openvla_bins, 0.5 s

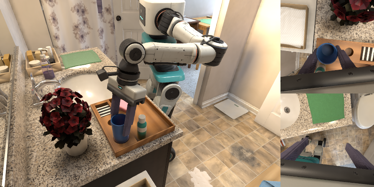R -265 -558 1130, 0 82 57, -16 -57 81, 128. L -70 113 582, -18 89 42, -69 -41 59, 58. Base. Camera 514, 0 -82 -57

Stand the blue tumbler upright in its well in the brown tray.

128 128 128 128 128 128 255 128 142 138 128 128 128 149 128 128 128
